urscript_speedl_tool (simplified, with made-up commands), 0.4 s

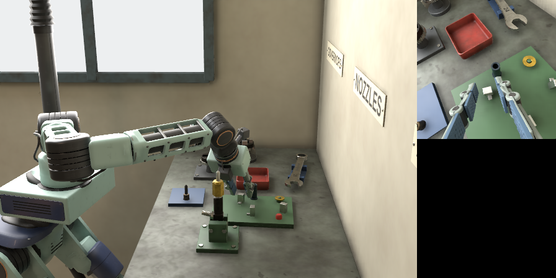R 83 585 1333, 24 80 56, 92 0 -39, 37. Base. Camera 640, 0 31 95, 100 1 0

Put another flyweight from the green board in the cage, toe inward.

speedl(in_tool([-0.002, 0.000, 0.004, -0.02, -0.02, 0.01]), a=5)
rq_move(255)
set_base([0.000, 0.000, 0.000])
